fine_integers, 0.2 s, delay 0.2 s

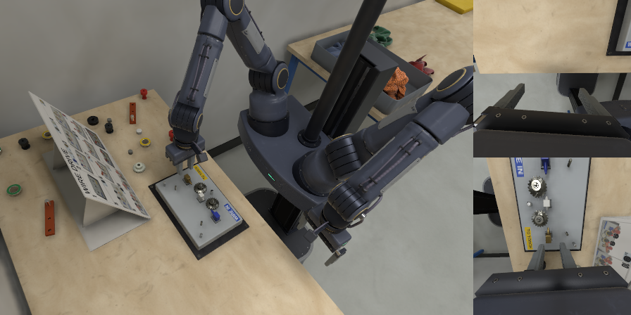R 437 -75 966, 0 1 -100, 99 16 0, 30. L 241 331 994, 0 0 -100, 0 -100 0, 110. Base. Camera 726 474 1791, -43 -48 -77, -84 52 15
43698,-7471,96601,-20368,-23860,-77,3000,24090,33068,99403,31412,1,-31,11000,0,0,0

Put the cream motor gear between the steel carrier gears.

50832,-17434,95372,-21120,-23198,-69,4018,24123,33039,99414,31425,0,-16,11000,1,1,0
